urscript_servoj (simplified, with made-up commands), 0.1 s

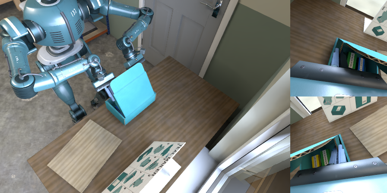R joints 91 22 -99 110 42 -85 103, 523 -42 147, 71 -4 -70, -14 -99 -8, 2. L joints 73 47 -79 120 36 -82 81, 526 166 146, 71 1 -71, 10 -99 7, 2. Torso joints 361. Base. Camera 997 -361 986, -37 43 -82, 71 70 5
right: servoj([1.5852, 0.3904, -1.7262, 1.9219, 0.7367, -1.4852, 1.8033])
right: rq_move(250)
left: servoj([1.2681, 0.8167, -1.3738, 2.1001, 0.6275, -1.4228, 1.4085])
left: rq_move(250)
set_torso([0.361])
set_base([0.000, 0.000, 0.0000])

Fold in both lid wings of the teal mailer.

right: servoj([1.5422, 0.3803, -1.8178, 2.0000, 0.5068, -1.5350, 1.9188])
right: rq_move(255)
left: servoj([1.1773, 0.8596, -1.4293, 2.1906, 0.3640, -1.3734, 1.4956])
left: rq_move(254)
